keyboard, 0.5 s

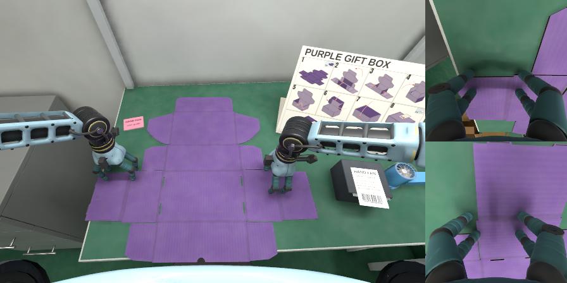R 198 624 265, 0 100 -7, 2 -7 -100, 72, tips 19 -45 131, 19 43 131, -19 43 131, -19 -37 131. L -301 625 284, 0 99 -16, 100 0 2, 72, tips 19 44 131, 19 -44 131, -19 -44 131, -19 43 132. Base. Head 0 57. Camera 642, 0 84 54, 100 0 0

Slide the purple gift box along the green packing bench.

R> a15 r27 s11 i4 x32 thumb 0 19 -17 index 0 -16 -17 middle 0 -15 -16 ring 0 23 -16 L> d36 r28 w18 i2 z40 thumb -1 27 -1 index 0 -27 -2 middle 0 -22 0 ring 0 23 -1
